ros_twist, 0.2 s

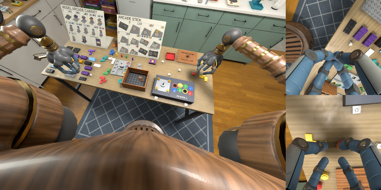R 640 -417 891, -2 1 -100, 84 54 -1, 41, tips 0 -31 179, 31 0 179, 0 30 179, -31 0 179. L 454 519 988, 0 0 -100, 35 94 0, 5, tips 0 12 178, 13 0 177, 0 -12 178, -11 0 178. Base. Camera 85 16 1521, 41 4 -91, 11 -99 1

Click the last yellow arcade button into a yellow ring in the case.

right_twist: {linear: {x: 0.249, y: -0.119, z: -0.013}, angular: {x: 0.00, y: -0.01, z: -0.15}}
right_gripper: {position: 0.042}
right_thumb: {thumb_x: 0.000, thumb_y: 0.000, thumb_z: 0.000}
right_index: {index_x: 0.000, index_y: 0.000, index_z: 0.000}
right_middle: {middle_x: 0.000, middle_y: 0.000, middle_z: 0.000}
right_ring: {ring_x: 0.000, ring_y: 0.000, ring_z: 0.000}
left_twist: {linear: {x: 0.000, y: 0.000, z: 0.000}, angular: {x: 0.00, y: 0.00, z: 0.00}}
left_gripper: {position: 0.000}
left_thumb: {thumb_x: 0.000, thumb_y: 0.000, thumb_z: 0.000}
left_index: {index_x: 0.000, index_y: 0.000, index_z: 0.000}
left_middle: {middle_x: 0.000, middle_y: 0.000, middle_z: 0.000}
left_ring: {ring_x: 0.000, ring_y: 0.000, ring_z: 0.000}
cmd_vel: {linear: {x: 0.000, y: 0.000}, angular: {z: 0.00}}
